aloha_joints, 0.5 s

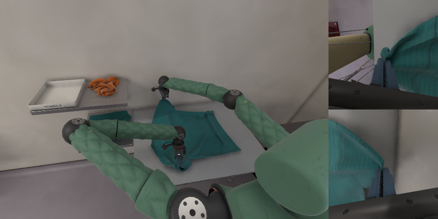R joints 91 -6 -100 47 -93 75 -51, 989 230 154, 21 0 -98, 94 27 20, 3. L joints 97 54 -118 138 101 -76 -20, 418 195 98, -42 0 -91, 90 -15 -41, 3. Torso joints 697. Base. Camera -29 343 966, 73 -9 -67, -11 -99 2
[1.700, 0.935, -2.055, 2.403, 1.766, -1.323, -0.358, 0.03, 1.583, -0.110, -1.752, 0.821, -1.619, 1.312, -0.883, 0.03, 0.697, 0.000, 0.000, 0.000]

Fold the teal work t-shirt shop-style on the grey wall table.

[1.795, 0.960, -1.991, 2.392, 1.754, -1.367, -0.290, 0.01, 1.593, -0.097, -1.752, 0.866, -1.620, 1.318, -0.853, 0.00, 0.699, 0.000, 0.000, 0.000]
